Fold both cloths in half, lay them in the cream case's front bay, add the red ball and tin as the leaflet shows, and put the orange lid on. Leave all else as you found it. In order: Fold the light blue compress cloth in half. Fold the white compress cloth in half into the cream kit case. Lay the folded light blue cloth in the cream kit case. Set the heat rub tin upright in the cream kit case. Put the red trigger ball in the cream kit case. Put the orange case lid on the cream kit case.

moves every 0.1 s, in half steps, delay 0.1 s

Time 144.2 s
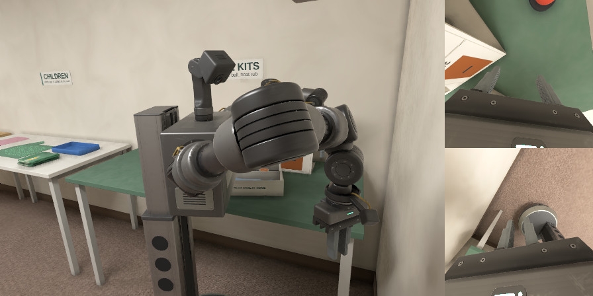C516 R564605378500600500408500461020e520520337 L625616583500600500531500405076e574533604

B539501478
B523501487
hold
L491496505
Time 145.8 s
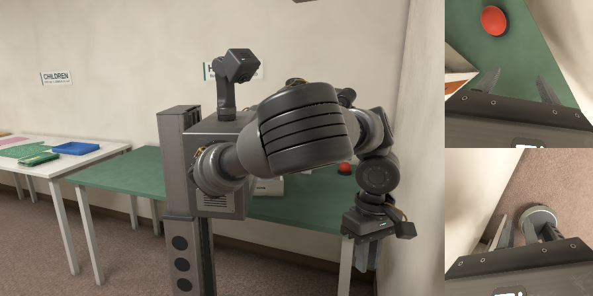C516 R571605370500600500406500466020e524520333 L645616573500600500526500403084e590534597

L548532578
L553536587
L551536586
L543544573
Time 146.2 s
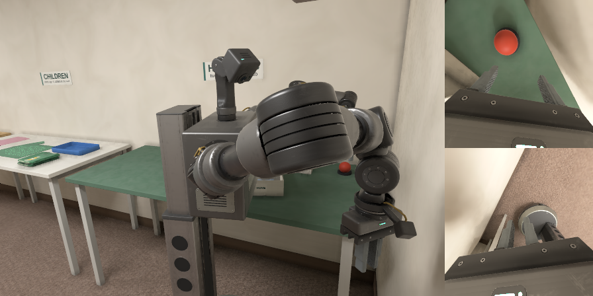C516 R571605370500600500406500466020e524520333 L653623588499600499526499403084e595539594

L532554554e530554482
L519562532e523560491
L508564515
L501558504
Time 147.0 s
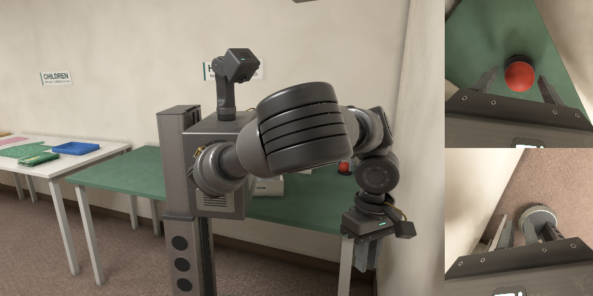C516 R571605370500600500406500466020e525520333 L659641597500600500526500403084e600552591

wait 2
L500500500
L500500500502500500460
L500500500502500500460
L500500500500500500460
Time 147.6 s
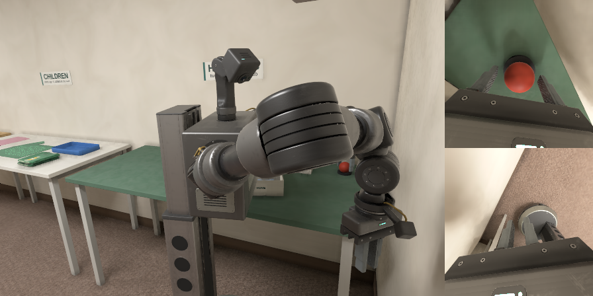C516 R571605370500600500406500466020e525520333 L659641597500600500526500403080e600552592

L500500500500500500460
L498500500500500500460
L500500500500500500490
L500498500500500500490
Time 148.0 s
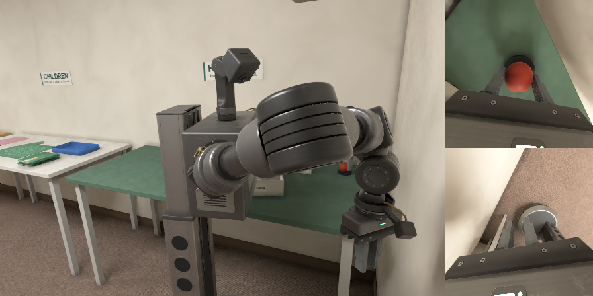C516 R571605370500600500406500466020e525520333 L659641597500600500526500403054e600552592

L500498500500500500490
L500498500500500500490
hold
hold
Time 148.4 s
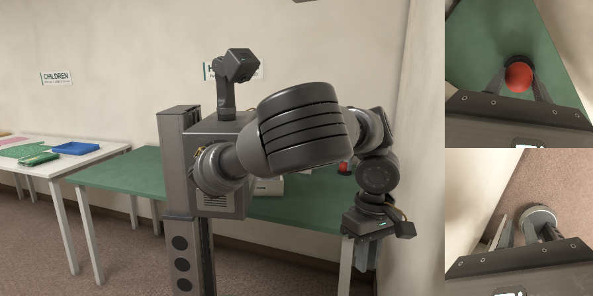C516 R571605370500600500406500466020e525520333 L659641597500600500526500403054e600553591

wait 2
L498472498
L498444498
L499408496
L496394488
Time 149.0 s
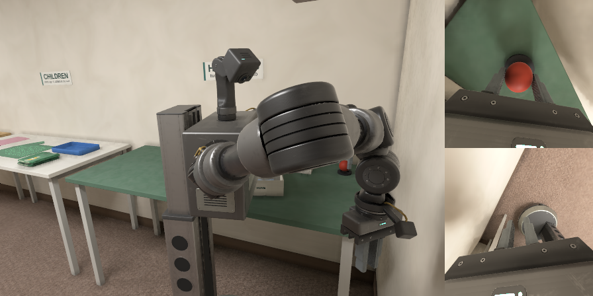C516 R571605370500600500406500466020e525520333 L659635597500600500526500403054e599548592

L492398459500496500500
L488422427500490500500
L482456400500484502500e489462495
L479482384500482502500e497474490
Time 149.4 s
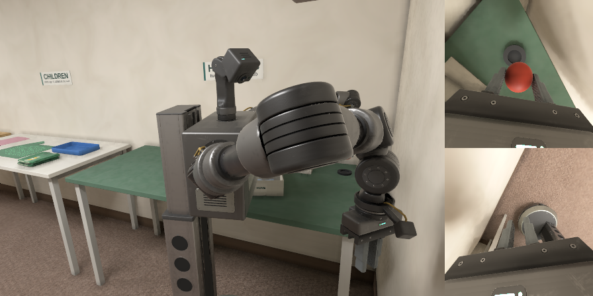C516 R571605370500600500406500466020e525520333 L657618588501600500529500404054e596539591

L478496378500482502500e503476481
L478500376498482500500e509480477
L476500378498482500500e514482470
L476502376498482500500
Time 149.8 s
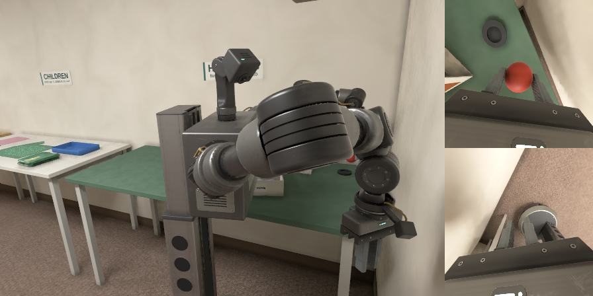C516 R571605370500600500406500466020e524520333 L653617566500600501541501409054e598535587

L478500376498482500500
L478500374498482500500e526482444
L478500374498482500500e527478435
L476500378500482502500e527482432
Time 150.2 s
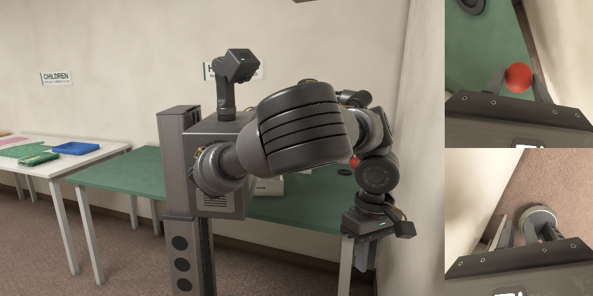C516 R571605370500600500406500466020e525520333 L649617543500600500551500414054e603532578

L477500382500482502500e529496431
L480500388500484500500e527498432
L483500408498488500500e520498443
L486500431498490500500
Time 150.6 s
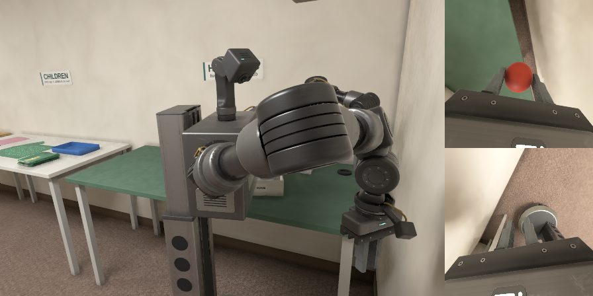C516 R571605370500600500406500466020e525520333 L645617521500600501560501420054e608531565

L493498463
L498498484
hold
hold
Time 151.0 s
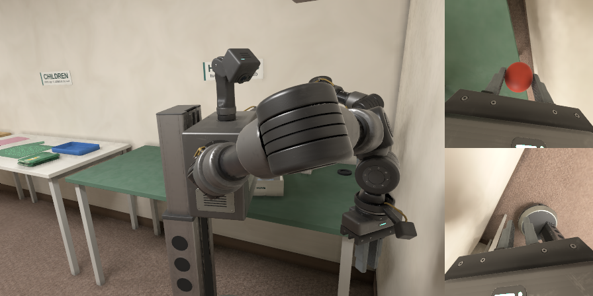C516 R571605370500600500406500466020e525520333 L644617514500600500563500422054e609531561

hold
B498500503
B492500511
B483500523
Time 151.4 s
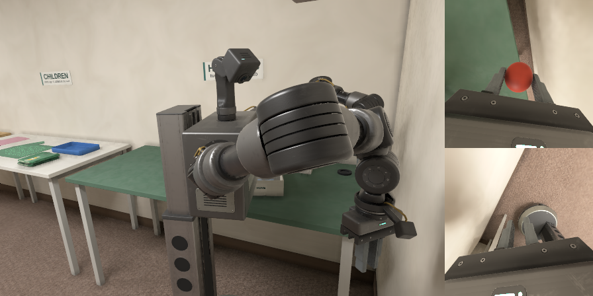C516 R571605370500600500406500466020e525520334 L643617515500600500563500423054e607531563

L495498505 B473499537
R495496505 B465498549
R497496505 B457498559
R501498504 L496498503 B450497566
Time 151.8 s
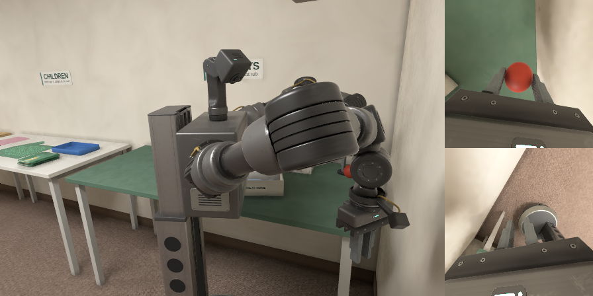C516 R571605382500600500410500456020e530520342 L627617534500600500572500430054e582531580

L498496500 B445496574
B442496580
L496496503 B440495580
B438495582
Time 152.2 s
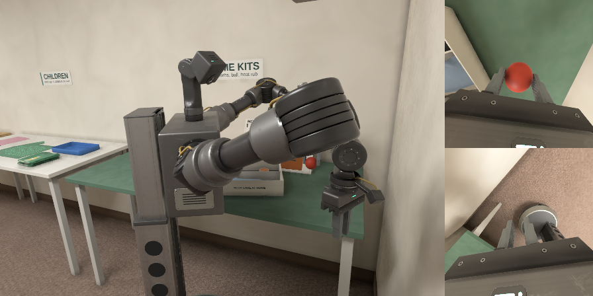C516 R567605405500600500422500438020e536520357 L590617565500600500585500447054e534531601

R500500498 B439495582
B442496576
B446496571
R502502498 B452497564
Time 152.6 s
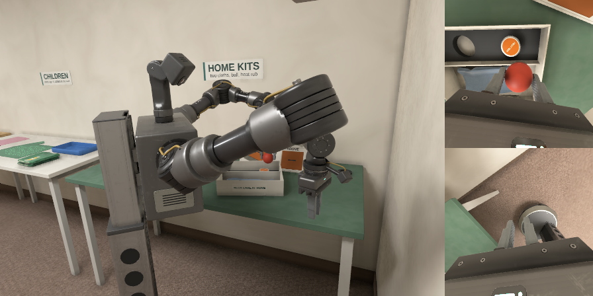C516 R557604428500600500438500422020e538520374 L542617589500600500595500467054e482531611

B458497556
L504500497 B466498545
R502502498 B474499534
B483499521
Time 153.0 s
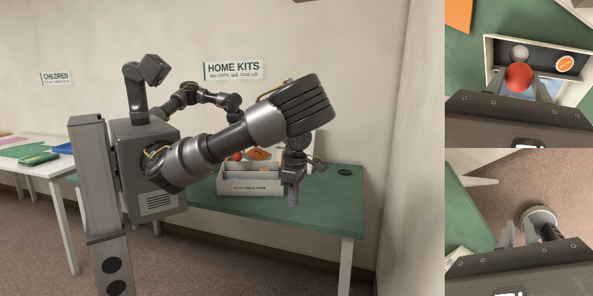C516 R548604441500600500451500413020e537520384 L509617598500600500598500482054e449531611

R503502495 L506500497
hold
hold
hold
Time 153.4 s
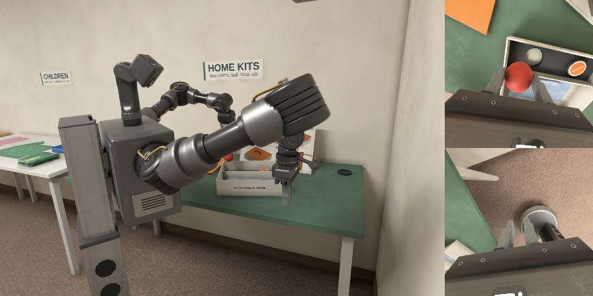C516 R547605442500600500453500412020e537520384 L504617598500600500599500484054e446531610

L498498500
hold
hold
hold
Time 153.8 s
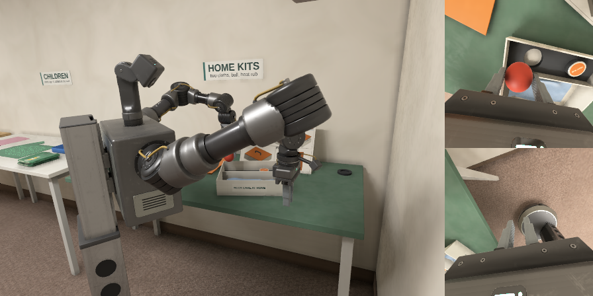C516 R546605443500600500453500412020e537520384 L504617598500600500599500485054e446531610

L519506503
L537516507500498500500
L556532510
L560548510502496500500
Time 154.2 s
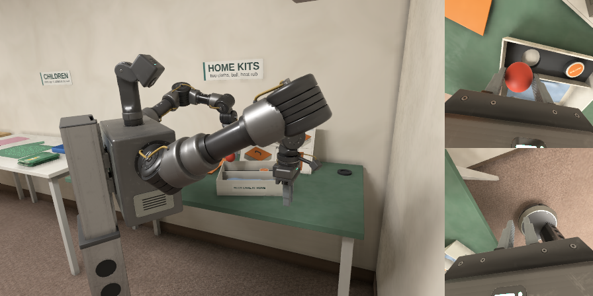C516 R546605443500600500453500412020e537520384 L508619599500600500599500485054e451533607

L543564506
L521574503
L502568502
L498558500
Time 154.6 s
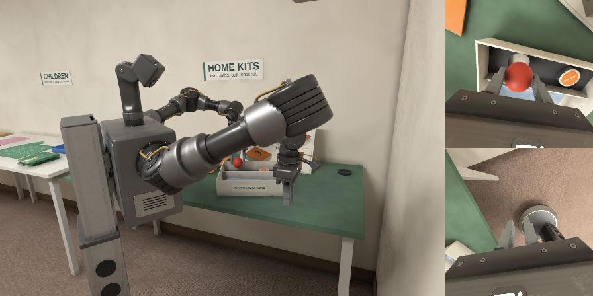C516 R547605443500600500453500412020e537520384 L515631600499600500599501487054e458542605

L498546500
L500538498
L500522500
hold
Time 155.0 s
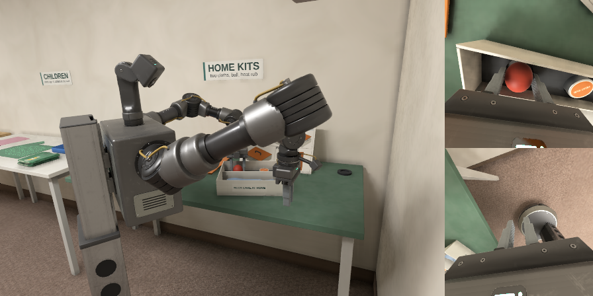C516 R547605443500600500453500412020e537520384 L515640600500600500599500487054e459547606

L498500500
hold
hold
L500498500500500500531
